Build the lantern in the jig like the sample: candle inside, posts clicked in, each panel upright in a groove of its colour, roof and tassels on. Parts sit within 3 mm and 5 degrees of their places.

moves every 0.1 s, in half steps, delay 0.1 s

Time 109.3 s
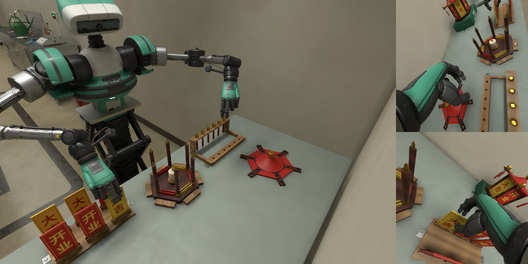C533 R428641366507600494573491432028t515525624i524568626m506568625r490540566l479539560e323586390 L530615459499600500513500599033t515478624i524429625m506429626r490460566l479461559e497579555

L500500500
hold
hold
R499500504
R500500508500502500500
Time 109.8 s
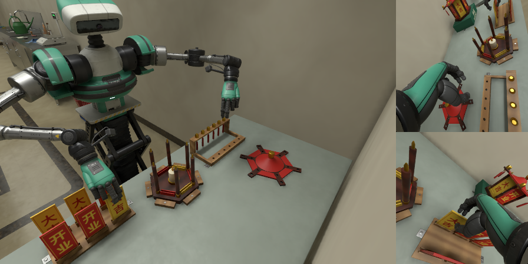C533 R428641366507600494573491432028t515525624i524568626m506568625r490540566l479539560e323585390 L530615459500600500513500599033t515478624i524429625m506429626r490460566l479461559e497579555

hold
hold
hold
Rt500505500i500494500m500495500
hold
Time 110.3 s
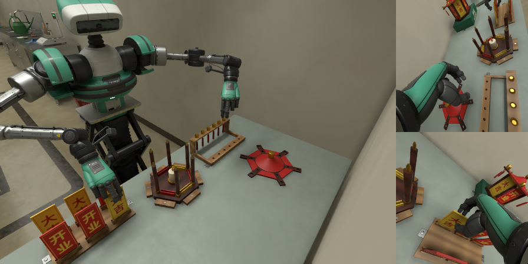C533 R428641367506600494572491431027t515526624i524568626m506568625r490540566l479539560e323586390 L530615459500600500513500599033t515478624i524429625m506429626r490460566l479461559e497579555

Rt500505500i500494500m500495500
Rt500504500i500494500m500495500
Rt500504500i500494500m500495500
Rt500504500i500494500m500495500
